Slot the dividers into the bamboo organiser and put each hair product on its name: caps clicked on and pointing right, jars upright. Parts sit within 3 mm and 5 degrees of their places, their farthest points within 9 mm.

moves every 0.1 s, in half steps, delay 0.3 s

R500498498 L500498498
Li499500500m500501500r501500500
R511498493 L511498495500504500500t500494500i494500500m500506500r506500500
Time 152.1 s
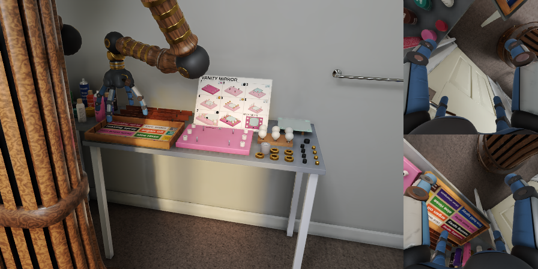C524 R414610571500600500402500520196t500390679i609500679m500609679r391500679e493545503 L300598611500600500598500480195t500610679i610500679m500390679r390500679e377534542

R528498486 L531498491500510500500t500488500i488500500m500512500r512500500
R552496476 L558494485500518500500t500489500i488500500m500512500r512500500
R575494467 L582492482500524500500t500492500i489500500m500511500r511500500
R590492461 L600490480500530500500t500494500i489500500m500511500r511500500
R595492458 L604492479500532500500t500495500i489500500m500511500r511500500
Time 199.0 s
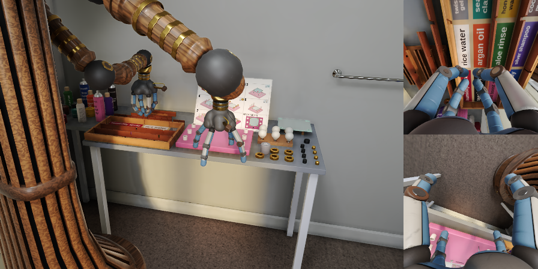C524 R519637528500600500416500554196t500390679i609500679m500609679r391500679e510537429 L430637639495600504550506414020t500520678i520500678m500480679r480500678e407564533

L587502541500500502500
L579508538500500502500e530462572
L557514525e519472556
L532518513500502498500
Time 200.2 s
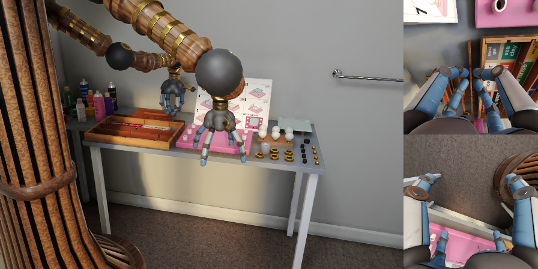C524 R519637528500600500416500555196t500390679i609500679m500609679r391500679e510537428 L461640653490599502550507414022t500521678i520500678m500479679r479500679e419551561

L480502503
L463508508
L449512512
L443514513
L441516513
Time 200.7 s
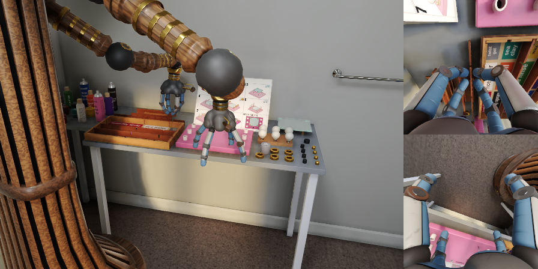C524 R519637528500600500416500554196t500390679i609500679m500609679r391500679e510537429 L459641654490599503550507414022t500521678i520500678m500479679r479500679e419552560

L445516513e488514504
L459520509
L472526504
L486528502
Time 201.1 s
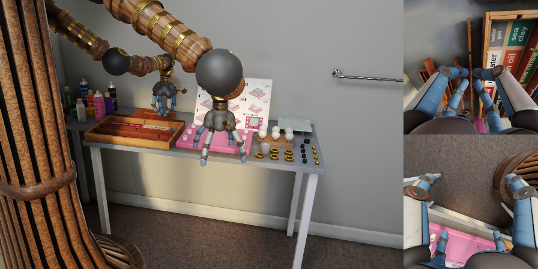C524 R519637528500600500416500554196t500390679i609500679m500609679r391500679e510537429 L448644656490599502550507414022t500521678i520500678m500479679r479500679e415557559

L496524501
L498514498
hold
hold
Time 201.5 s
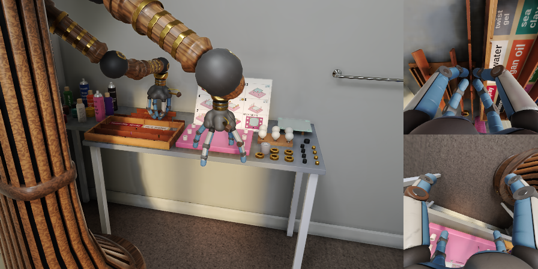C524 R519637528500600500416500554196t500390679i609500679m500609679r391500679e510537429 L442650658490599502550507414022t500521678i520500678m500479679r479500679e413560560

Lt500498500i498500500m500502500r502500500
Lt500496500i496500500m500505500r504500500
Lt500496500r504500500
Lt500496500i495500500m500505500r505500500
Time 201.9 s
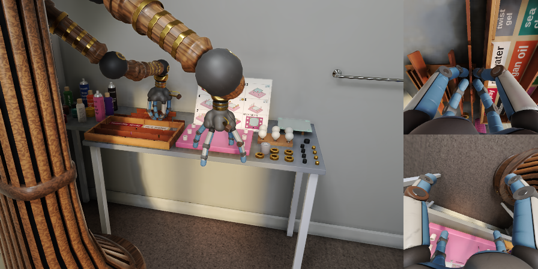C524 R519637528500600500416500554196t500390679i609500679m500609679r391500679e510537429 L442652658490599502550507414022t500521678i520500678m500479679r479500679e412560560

Lt500496500i495500500m500505500r505500500
Lt500496500i500501500m500505500r502500500
Lt500496498i494501497m499506497r506499497
Lt500488492i480501487m499519487r520499487
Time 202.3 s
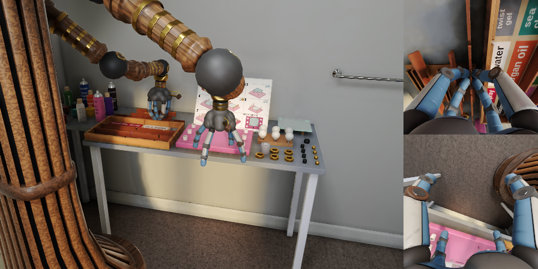C524 R519637528500600500416500554196t500390679i609500679m500609679r391500679e510537429 L442652658490599502550507414012t500516679i516500679m500484679r483500679e412560560

Lt500480486i468501478m499530477r531499478
L498498500t500478484i467501475m499533474r533499475
Li468502477m499532476r530498478
Lt500479486i469502477r530497478
Lt500480486
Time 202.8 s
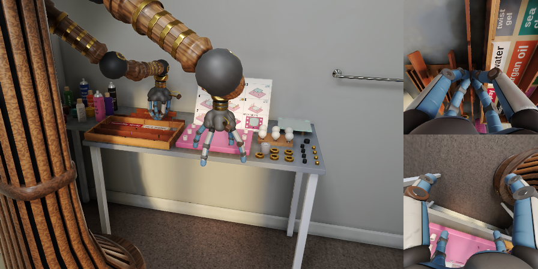C524 R519637528500600500416500554196t500390679i609500679m500609679r391500679e510537429 L442652658490599502550507414005t500513677i513499677m501488678r488502677e412560560

Li469503477
hold
hold
Lr529496478
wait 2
L498480498
L498458498i469504477r529495479
L497436494
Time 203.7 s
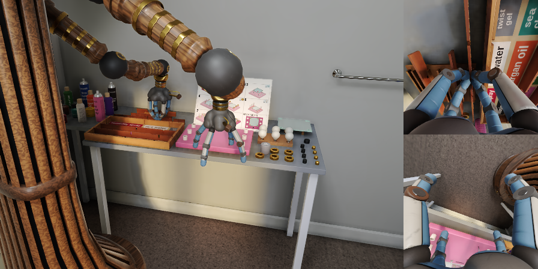C524 R519637528500600500416500554196t500390679i609500679m500609679r391500679e510537429 L442652658490599502550507414005t500512677i512498677m501488677r488502677e412560561

L494426485e521478477
L491442455
L484472424500498500500
L480496410
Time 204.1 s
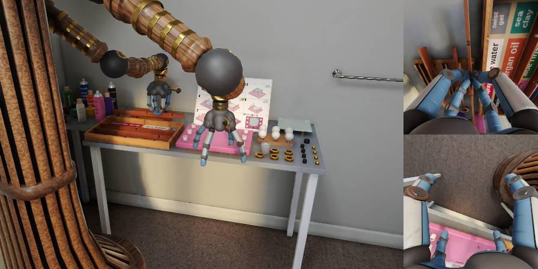C524 R519637528500600500416500554196t500390679i609500679m500609679r391500679e510537429 L442644657490599503550507414004t500512677i512498677m501488677r488502677e414559558

L480512414500500502500i469505477m498532476r529494479
L486522439500500502500
L490524465
L494514485e498498490
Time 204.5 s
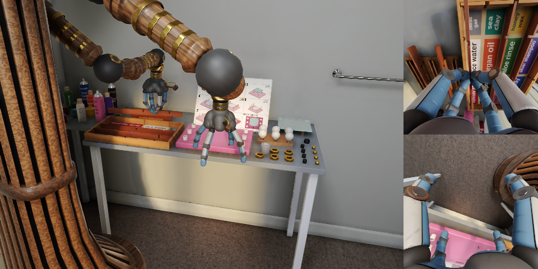C524 R519637528500600500416500554196t500390679i609500679m500609679r391500679e510537429 L439636641491600503550507414004t500512677i512499677m501488677r488502677e412560542

L497504496
hold
Lt501480486i469506477r529493479
hold
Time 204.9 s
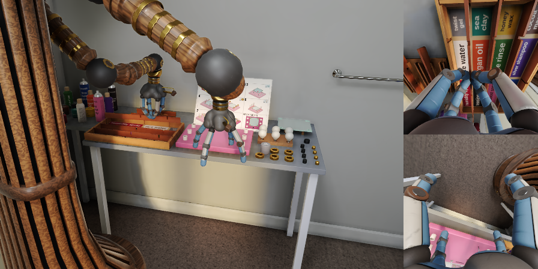C524 R519637528500600500416500554196t500390679i609500679m500609679r391500679e510537429 L437640634491599504551508414004t500512677i512499677m501488677r488502677e408562534

hold
hold
hold
Lt501480486i469507477r528492479
hold
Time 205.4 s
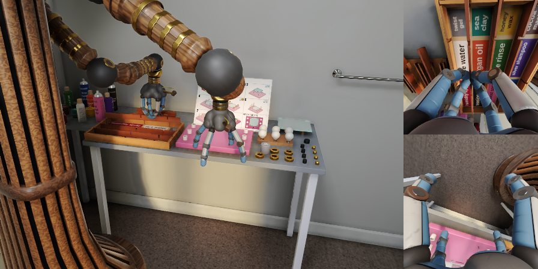C524 R519637528500600500416500554196t500390679i609500679m500609679r391500679e510537429 L437640634490599503551508414004t500512677i512499677m501488677r488502677e409562534

hold
L495508497502500500500
L493516497
L495514497
L498508498500500498500
L498508502t501480486i469508477m497532475r528491479
L497506505500502498500
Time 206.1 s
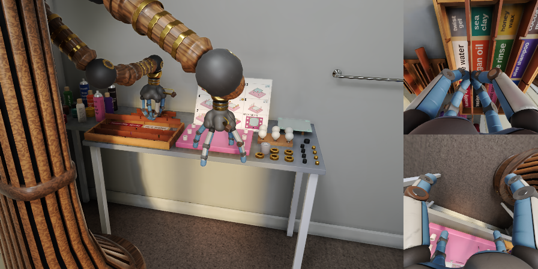C524 R519637528500600500416500554196t500390679i609500679m500609679r391500679e510537429 L437642634490599504550508414005t500512677i512499677m501488677r488502677e408563534

L494504503
L492504501500500500500
L494504499500500502500
L497504496
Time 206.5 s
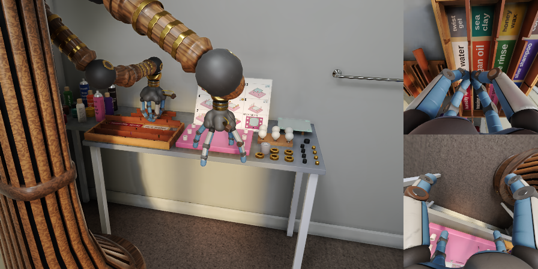C524 R519637528500600500416500554196t500390679i609500679m500609679r391500679e510537429 L437644634491600504550508414004t500512677i512499677m501488677r488502677e407564534

L498504498502500502500t501479486i469509477r528490480
L498504498
L498502498500500502500
hold
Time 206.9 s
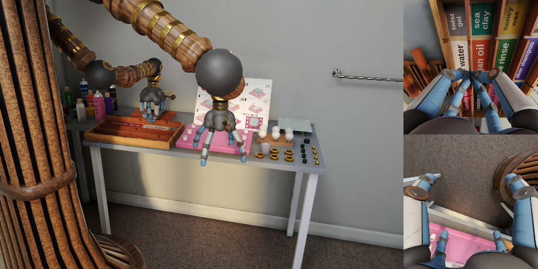C524 R519637528500600500416500554196t500390679i609500679m500609679r391500679e510537429 L436645634491599504550508414004t500512677i512499677m501488677r488501677e407564534

hold
hold
hold
Lt501479486i469510477r528489480
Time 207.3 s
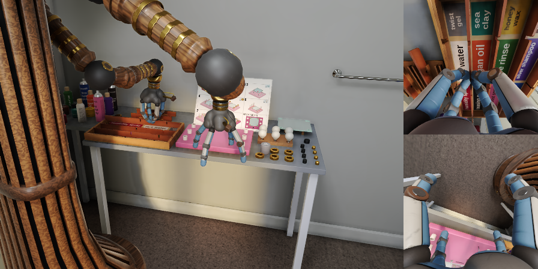C524 R519637528500600500416500554196t500390679i609500679m500609679r391500679e510537429 L436646634489599505550509414004t500512677i512499677m501488677r488501677e406565534

Lt501479486
Lt501479486
Lt501479486
Lt501479486r528488480
L498500500t501479486
L496508501t501479486m497533475
L496518499500500498500t501479486
L498522498t501479486
L498524500500500498500t502479486i469511477
L496522501t502479486
L496520499499500496500t502479486
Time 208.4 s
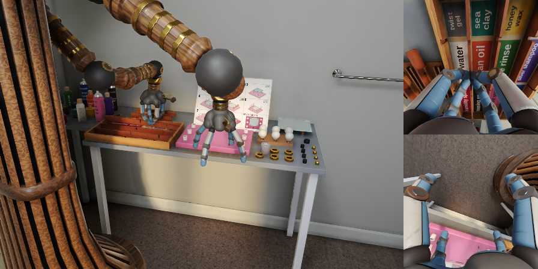C524 R519637528500600500416500554196t500390679i609500679m500609679r391500679e510537429 L436649634490599504550509414004t500512677i513499677m501488677r488501677e406565535

L498514498t502479486r527487480
Lt502479486
Lt502479486
Lt502479486
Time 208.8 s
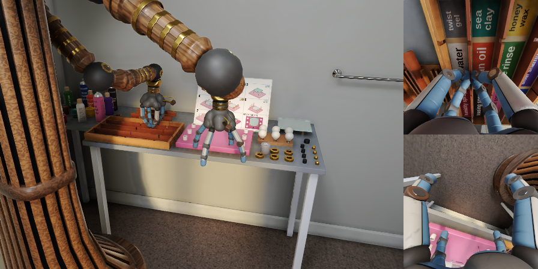C524 R519637528500600500416500554196t500390679i609500679m500609679r391500679e510537429 L436652634491600504550508414004t500512677i512499677m501488677r488501677e405566536

Lt501484490i476504484m497526482r522495486
L498506498t500494497i491503495m499509495r508496496
L498500498t500501500i501500500m500499500r499500500
L498500500t500501500r499500500
Lt500502499i501501499m500499499r498500499
Lt500502499i502501499m500499499r498499499
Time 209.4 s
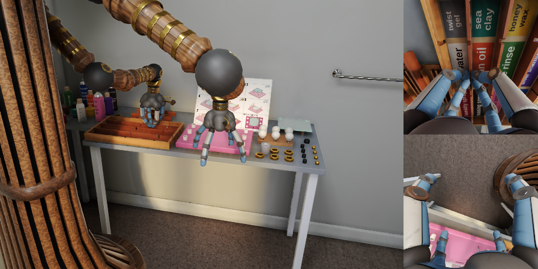C524 R519637528500600500416500554196t500390679i609500679m500609679r391500679e510537429 L436652634491600504550508414005t500512677i513499677m501488677r488501677e405566536

L496500499t500502500i502501500m499498500r497499500
Lt500502500i502501500m499498500
hold
Lt500499500i501501500
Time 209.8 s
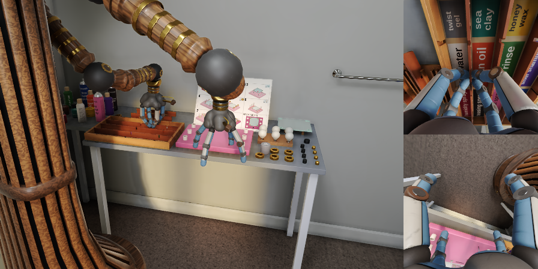C524 R519637528500600500416500554196t500390679i609500679m500609679r391500679e510537429 L437652634491600504550508414010t500515677i515498677m502485677r486502677e405566536

Lt500499500
hold
Li499500500m500501500
Lr501500500
hold
L498496500
L498482500
L498462500
L503440508498500498500
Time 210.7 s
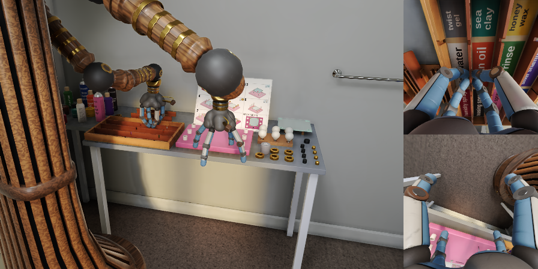C524 R519637528500600500416500554196t500390679i609500679m500609679r391500679e510537429 L436652634491600504550508414013t500516677i517499677m501484678r484501677e405566535

L509430521t500501501i501500501m500498501r498499501e533468517
L520448550497500496500t500503501i503501501m499497501r497499501e540466548
L532472572497500496500t500503501i503501501m499496501r496499501e540470577
L536490585498500498500e535472594
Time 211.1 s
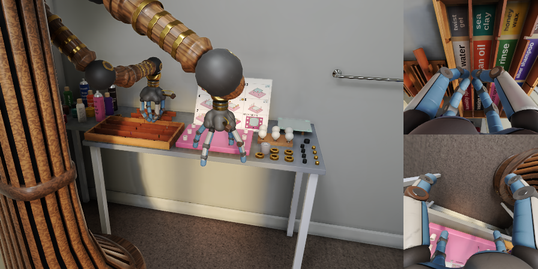C524 R519637528500600500416500554196t500390679i609500679m500609679r391500679e510537429 L437642636492600503550507414012t500516677i516499677m501484678r484501677e407564535

L540498587497500496500t500501501r498500501e527470597
L535502582t500501501e519472594
L532504572501500494500e513474583
L522514547
